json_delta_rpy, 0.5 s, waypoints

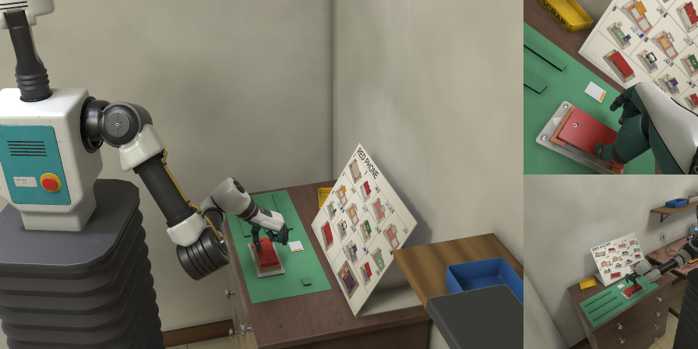R 258 -457 52, 1 -1 -100, 32 -95 2, 38, tips 15 10 124, 15 84 125, 6 44 74, -10 40 66, -22 39 60. Base. Camera -1275 -688 1196, 85 14 -51, 13 -99 -5

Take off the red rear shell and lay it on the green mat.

{"arm": {"position": {"x": -2.6, "y": 6.0, "z": -4.8}, "rotation": {"roll": -0.1, "pitch": -0.2, "yaw": -0.1}, "thumb": {"thumb_x": 0.8, "thumb_y": -0.2, "thumb_z": 0.9}, "index": {"index_x": 0.1, "index_y": -0.8, "index_z": 0.6}, "middle": {"middle_x": 0.3, "middle_y": 0.0, "middle_z": 0.3}, "ring": {"ring_x": -0.1, "ring_y": 0.4, "ring_z": -0.2}, "little": {"little_x": 0.2, "little_y": 0.0, "little_z": 0.2}}, "base": {"forward": -0.2, "left": 0.0, "turn_left": 0.0}}
